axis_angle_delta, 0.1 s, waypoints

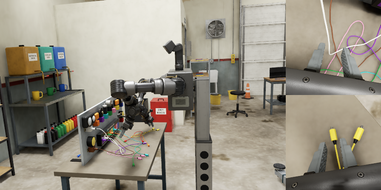R 346 -457 857, -25 -55 -80, -91 42 0, 27. L 479 199 983, 50 0 -87, 0 -100 0, 33. Base. Camera 23 1906 1584, 16 -97 -17, -99 -15 -5

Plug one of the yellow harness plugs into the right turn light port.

right position: -0.9 -2.2 -3.2; rotation: 0.96 -0.11 0.26 0.4
left position: 0.0 0.0 0.1
